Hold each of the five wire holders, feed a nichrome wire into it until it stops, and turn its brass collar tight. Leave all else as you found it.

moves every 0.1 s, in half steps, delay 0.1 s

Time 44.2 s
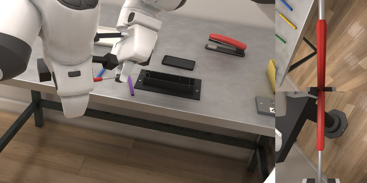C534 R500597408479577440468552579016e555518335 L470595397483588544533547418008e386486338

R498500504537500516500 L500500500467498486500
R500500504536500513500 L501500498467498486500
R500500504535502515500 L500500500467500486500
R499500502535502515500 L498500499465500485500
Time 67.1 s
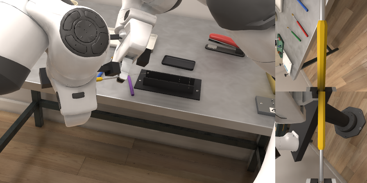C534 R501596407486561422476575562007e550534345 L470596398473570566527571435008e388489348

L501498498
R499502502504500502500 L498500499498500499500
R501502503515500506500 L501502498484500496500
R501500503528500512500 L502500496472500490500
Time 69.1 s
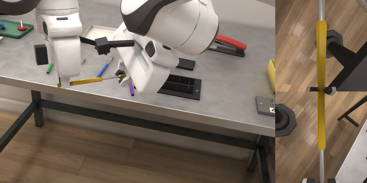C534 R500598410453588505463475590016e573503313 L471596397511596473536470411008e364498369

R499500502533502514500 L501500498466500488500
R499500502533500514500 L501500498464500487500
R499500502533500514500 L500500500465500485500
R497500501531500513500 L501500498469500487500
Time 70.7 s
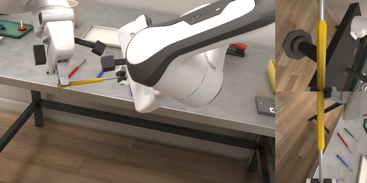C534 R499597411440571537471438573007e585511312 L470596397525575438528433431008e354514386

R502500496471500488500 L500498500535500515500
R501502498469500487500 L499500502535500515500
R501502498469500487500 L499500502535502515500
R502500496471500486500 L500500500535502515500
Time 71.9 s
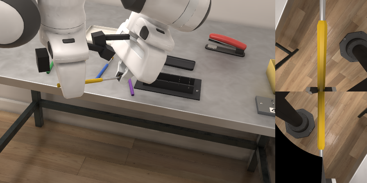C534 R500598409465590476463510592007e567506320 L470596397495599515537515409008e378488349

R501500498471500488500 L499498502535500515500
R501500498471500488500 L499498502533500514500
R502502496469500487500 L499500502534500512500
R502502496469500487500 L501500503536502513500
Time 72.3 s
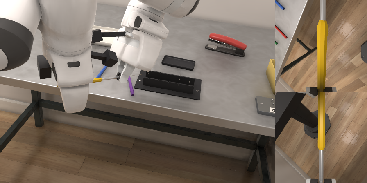C534 R500597408473585455465535587007e563512328 L470596398483590541534544417008e383487342

R501502498471500488500 L499500502536502513500
R501500498470500489500 L500498500534500512500
R500500496468500489500 L500498500534500512500
R501500498468500489500 L502500501533500514500
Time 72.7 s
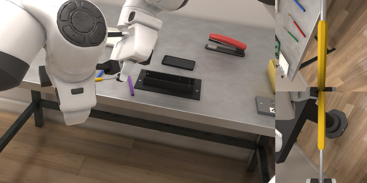C534 R501597408481574436470558576007e557521337 L470595398475573563528568432008e387488345

R499500497468500489500 L500500500535500515500
R499500497470500489510 L500498500534500512500
R499502497482498492509 L501498498521502507500
hold
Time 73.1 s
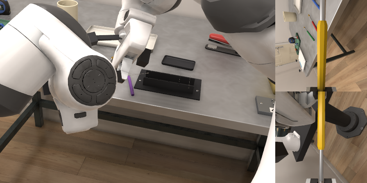C534 R501597407486560421476575561007e550533345 L470596398468553579520585451008e393492351

hold
hold
hold
hold
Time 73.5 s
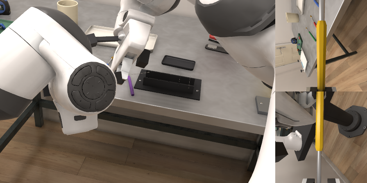C534 R501597407487559420476576560016e548535346 L470595398469552580520586452008e393493351

hold
R500494504 L500502500493498497500
R502488512 L500502500483498495500
R503478519500502500500 L499500502473500491500
R503470523501506498500 L500500500469500487500
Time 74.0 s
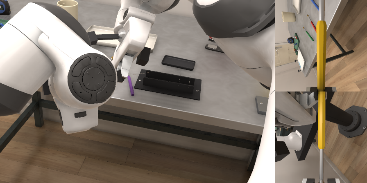C534 R501595408487559420476576560016e547536346 L470596398469557576522582447008e392492351

R503466519505516493500 L500502500465500485500
R500470511507524488500 L501502498465500485500e474486480
R502472505510530487500 L500500500465500485500e477488482
R498478504512532488500 L500502500463500484500e481490483
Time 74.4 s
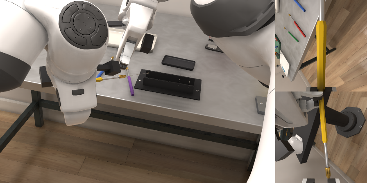C534 R502589412483561423484575564016e547534346 L470596398475575561528566430008e386488346

R501484503513534486500 L501502498463500484500e486494487
R503492503513534486500 L499502502467498486500e486496496
R514502508512534488500 L500504511471492486500e486502518
R522510514512534488500 L500506522478484486500e484508539
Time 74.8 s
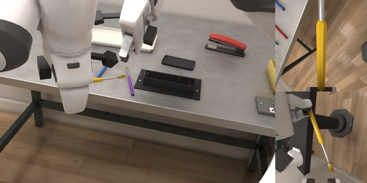C534 R501585413472571436513569571016e553521338 L470596398486592536535538414008e383487343

R531518520513534486500 L498512540485474489500
R535518521513534486500 L498518556491466492500
R538520523513534486500 L497522568493464491500
R539520521513534486500 L496522570493466491500
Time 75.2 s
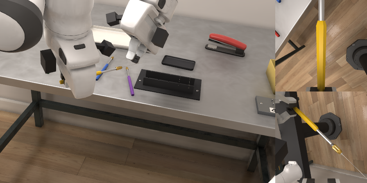C534 R507588417465579450538560570016e557514332 L470598406489597521554523419008e380491355

R538520523514534487500 L499522569493466491500
R540522523513532486500 L498524571495464491500
R537520520513532486500 L496522570495464491500
R536520522513534486500 L496522570495466491500
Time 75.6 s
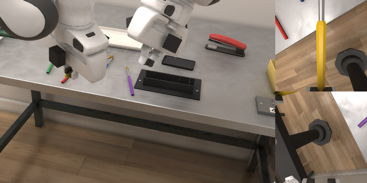C534 R516593422464587467562549562016e558509327 L469604422491599512576515436008e380498368

R538520523513534486500 L498528571495466491500e499540549
R538520523513532486500 L500536572495464491500e499546549
R539520521513532484500 L497546568495464491500
R537520520513532484500 L500554563496466490500
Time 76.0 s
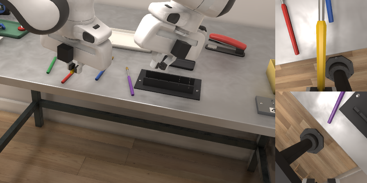C534 R524597427467593485581536547016e557506324 L469610438495600505591507460008e380507380

R536520522513532486500 L500556546497472492500
R536520522513532486500 L499552528498482495500
R539520521511532485500 L502540512502492496500
R538520523511532483500 L501530503
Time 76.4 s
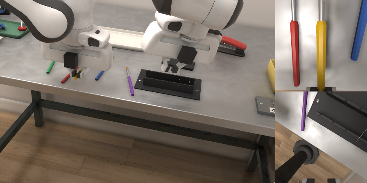C534 R533602432476597500594523527016e556504323 L468623449499600500598501480008e382517388

R536520522513532484500 L503516499
R537520520513532484500 L500506500500500500500
R537522520513532486500 L500500500
R535526519513532486500
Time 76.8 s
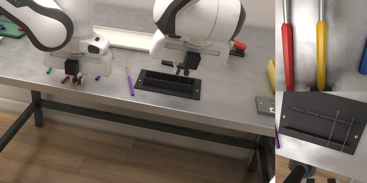C534 R542606437490599513599510503016e554504324 L469627449500600501598500481008e383520389

R530536517511528485500
R519544512507522488500
R508540506505514493500
R504526502 L500500500500500500514
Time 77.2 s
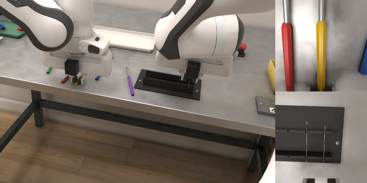C534 R548614440503598521598501481016e551507328 L469627449500600501598500481008e383520389

R500514500
hold
hold
hold
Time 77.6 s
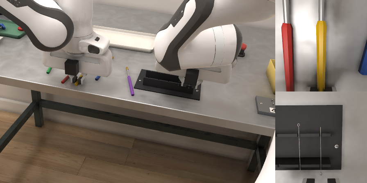C534 R549617440505597522598500479016e550509329 L469627449500600501598500481008e383520389

hold
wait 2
R500504500500500500496 L500494500
R500508500 L500486500
R500514500 L502478501
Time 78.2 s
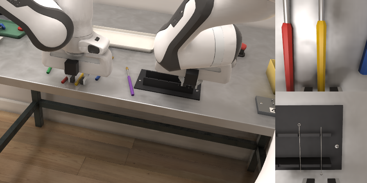C534 R549618440505597523598500479016e550509329 L469627449500600501598500481022e383519389

R500518500 L504474502
R500518500 L517480511500502500500
R500514500 L533488520500504500500e514522513
R500508500 L548496529499508502500
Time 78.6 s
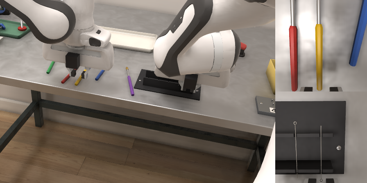C534 R549621440505597522598500479012e550511331 L470622450500600501598500480022e383518388

R500504500 L555498534499508502500
L547500527500506500500
L529502519500504500500
L513500510
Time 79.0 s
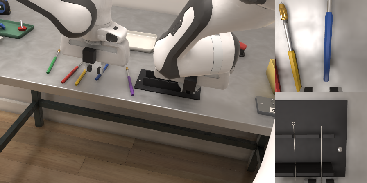C534 R549622441505597523598500479012e550511331 L481621457500600500597500475022e390527391

hold
hold
hold
L500506500
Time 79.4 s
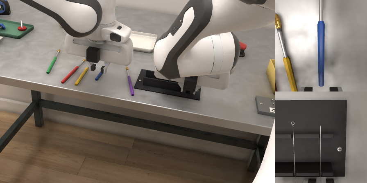C534 R549622440505597523598500479012e550511331 L483621458499600500597501474022e392529392

L500512500
R499500502 L500520500
L500524500
L500522500
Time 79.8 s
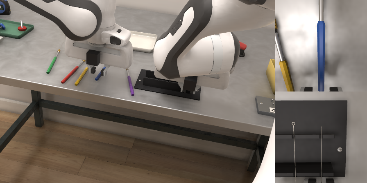C534 R549622441505597523598500479012e550511331 L483624458500600500597500474022e392530392

L500516500
hold
hold
R500500500500500500494 L500500500500500500478
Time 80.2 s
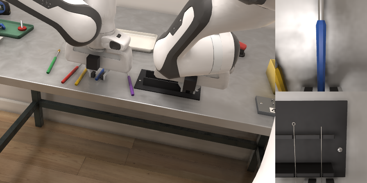C534 R549622441505597523598500479012e550511331 L483627458499600500597501474022e393531393

hold
hold
hold
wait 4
R500496500 L500490500
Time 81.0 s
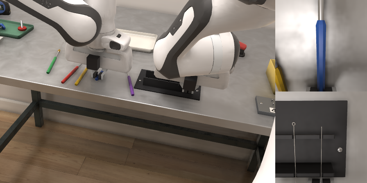C534 R549622441505597523598500479003e550511331 L483627458499600500597501474008e393531393

R500490500 L500478500
R500480500 L500460496499502497500
R500470500 L498446488494506493500
R499462497500494500500 L495434472488514488500e459466494
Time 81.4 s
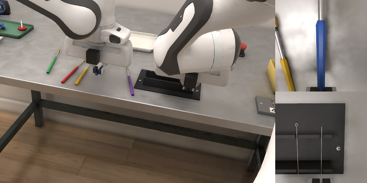C534 R549620441505597523598500479003e550510330 L483622458500600500597500474008e392529392

R495458496500484500500 L492430457484520482500e444462494
R490462493498474499500 L488436445483522480500e440462492
R489468491498468499500 L487444438478524480500
R486480487500464500500 L488460436478524480500
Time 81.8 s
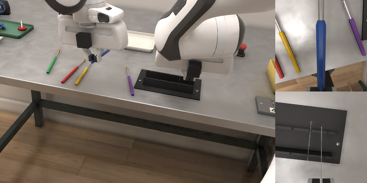C534 R547611439502597523600499494003e551506326 L481606447513598488590483460008e381520390

R486486487500464500500 L488476436479524478500
R484490487499464502500 L489488434479524478500
R486492487499464502500 L488492436478524480500e446512510
R486494487500464500500 L489492434478524480500
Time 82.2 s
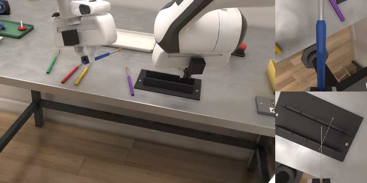C534 R544607436495597522597499523003e554503323 L478601433525592470577462448008e369517389

R483494489500464500500 L486492435479524478500
R484492487499464502500e519498491 L486490435479524478500
R486492487499466502500e519498491 L486492435478524480500
R486494487500466500500 L488492436478526480500
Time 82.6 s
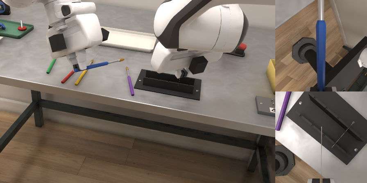C534 R540606434489597520587499550003e557502320 L475599418532582452558443442008e358520390

R484492487500464500500 L486490435479526478500
R486492487499464502500 L486490435479524478500
R486492487497464501500 L488490436479524478500e466544514
R484494487498464499500 L489492448480522481500e474546515
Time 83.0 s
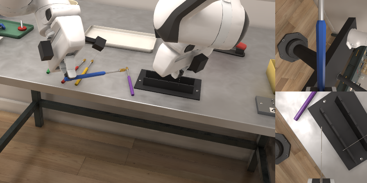C534 R537604431484597516569499572003e559502319 L472596404533568435537427442008e350527393

R487494486500464500500 L490494461483520484500
R487494486499464502500 L494496478489512491500
R486492487499466502500 L499500491495504496500
R484492487500466500500
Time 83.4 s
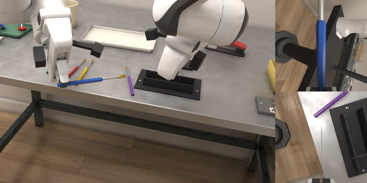C534 R533603428480597511545500589003e561501317 L471595397531558424522418447008e346534395

R486492487500464500500
R486494487500464500500 L500500500
R487494486500464500500
R485492485497464501500
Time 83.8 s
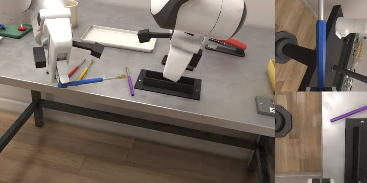C534 R530601425478597505518499598003e563501316 L471595397531557424522418447008e345535395

R486492487497466501500
R486494487500464500500
R484492487500464500500
R484492487500464500500
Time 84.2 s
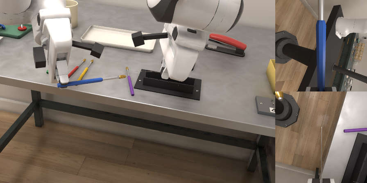C534 R527599421478597498489499599003e564501316 L471595397531557424522418447008e345535395

R482492486500466500500
R479494487500470500500
R481496488498476499500
R486500492497488501500
